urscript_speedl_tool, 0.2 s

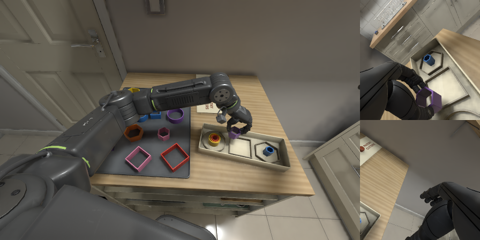R 409 208 223, 0 100 0, 32 0 95, 81, tips 13 -10 103, 18 89 104, 3 90 105, -11 90 102, -24 88 86. L 206 438 310, -1 100 0, -100 -1 8, 31, tips 12 -16 104, 20 -60 105, 5 -60 105, -9 -35 48, -18 -35 43. Base. Head 18 51. Camera 528, 0 77 63, 100 0 0

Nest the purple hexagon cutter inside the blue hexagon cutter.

speedl(in_tool([-0.002, 0.000, 0.000, 0.00, 0.00, 0.00]), a=5) # right
rq_move(0) # right
set_thumb([0.000, 0.000, 0.000]) # right
set_index([0.000, 0.000, 0.000]) # right
set_middle([0.000, 0.000, 0.000]) # right
set_ring([0.000, 0.000, 0.000]) # right
set_little([0.000, 0.000, 0.000]) # right
speedl(in_tool([0.057, -0.225, 0.010, 0.00, 0.03, 0.30]), a=5) # left
rq_move(203) # left
set_thumb([0.000, 0.000, 0.000]) # left
set_index([0.000, 0.000, 0.000]) # left
set_middle([0.000, 0.000, 0.000]) # left
set_ring([0.000, 0.000, 0.000]) # left
set_little([0.000, 0.000, 0.000]) # left
set_base([0.000, 0.000, 0.00])
set_head([0.00, 0.00])
